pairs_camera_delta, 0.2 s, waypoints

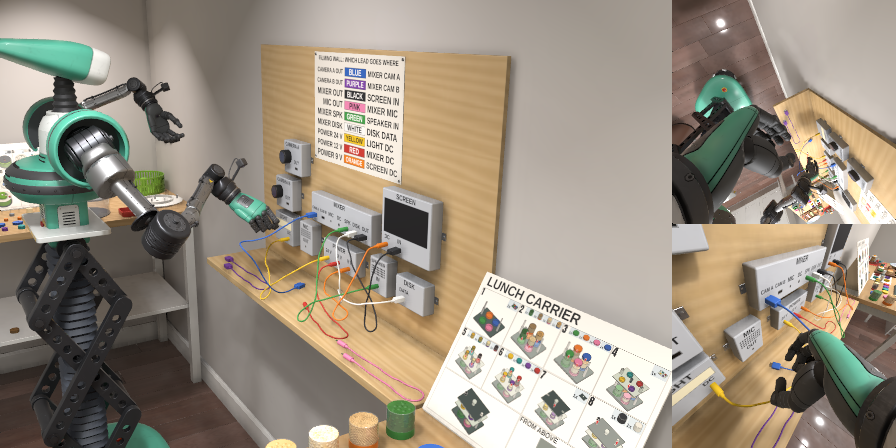R -198 14 1988, 34 72 61, 77 16 -62, 17, tips 17 25 106, 17 69 108, 6 43 74, -10 40 66, -21 39 59. L -528 -316 2286, 78 36 -51, 6 -85 -52, 20, tips 15 -29 124, 21 -64 125, 4 -65 125, -12 -65 122, -28 -67 109. Base. Camera 737, 1 -96 -28

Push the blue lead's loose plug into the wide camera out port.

R: position x=+10 y=+51 z=+5 rotation rx=+0.5 ry=-2.6 rz=-0.7 grip=+1 thumb thumb_x=+0 thumb_y=+0 thumb_z=+0 index index_x=+0 index_y=+0 index_z=+0 middle middle_x=+0 middle_y=+1 middle_z=-1 ring ring_x=+0 ring_y=+0 ring_z=-1 little little_x=+0 little_y=+0 little_z=+0 | L: position x=+0 y=+0 z=-1 grip=-1 thumb thumb_x=+0 thumb_y=+0 thumb_z=+0 index index_x=+0 index_y=+1 index_z=+0 middle middle_x=+0 middle_y=+0 middle_z=+0 ring ring_x=+0 ring_y=+0 ring_z=+0 little little_x=+0 little_y=+0 little_z=+0 | base forward=+0 left=+0 turn_left=+0.0
